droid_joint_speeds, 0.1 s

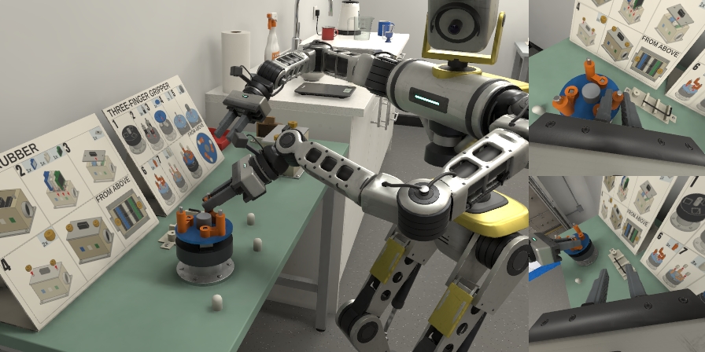R joints 109 88 -108 127 -111 38 26, 472 -286 205, 75 33 -57, 39 -92 0, 30. L joints 68 9 -75 86 -158 65 58, 589 -82 135, 77 -30 -56, -37 -93 0, 16. Torso joints 369. Base. Camera 907 828 603, -40 -83 -39, -90 43 1

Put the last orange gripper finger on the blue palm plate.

[0.00, 0.01, 0.00, 0.01, 0.00, 0.00, 0.00, 0.72, 0.01, 0.00, 0.00, 0.02, -0.01, 0.01, 0.00, 0.72, 0.000, 0.000, 0.000, 0.00]
